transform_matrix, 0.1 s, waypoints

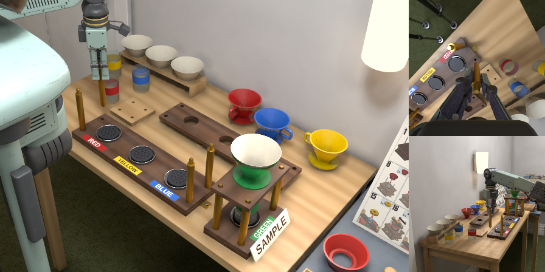R 549 180 183, 0 1 -100, 66 75 1, 16. Base. Camera -180 -765 906, 62 48 -62, 65 -76 6
matrix: -0.751 0.661 0.004 0.549 0.661 0.751 0.006 0.180 0.000 0.007 -1.000 0.183; gripper: 0.016
base: 0.000 0.000 0.000

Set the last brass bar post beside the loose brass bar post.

matrix: -0.785 0.619 -0.003 0.543 0.619 0.785 0.002 0.181 0.004 0.000 -1.000 0.184; gripper: 0.008
